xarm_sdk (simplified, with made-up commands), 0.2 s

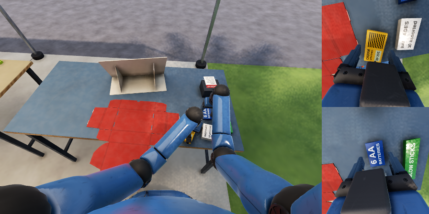R 622 -300 840, 21 -3 -98, -8 -100 1, 72. L 481 -167 843, 18 -10 -98, -45 -89 0, 82. Base. Head 0 54. Camera 103 0 1585, 59 0 -81, 0 -100 0
right.set_servo_cartesian([622.4, -299.8, 839.7, 179.4, -12.0, -4.6])
right.set_gripper_position(649)
left.set_servo_cartesian([480.5, -166.6, 842.8, 179.9, -12.0, -27.0])
left.set_gripper_position(739)
base.move(0.0, 0.0, 0.0)
head.move(-0.1, 54.0)

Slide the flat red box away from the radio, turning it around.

right.set_servo_cartesian([622.2, -300.0, 841.1, 179.4, -11.9, -4.6])
left.set_servo_cartesian([480.8, -166.8, 844.7, 179.9, -12.0, -27.0])
head.move(0.0, 54.0)
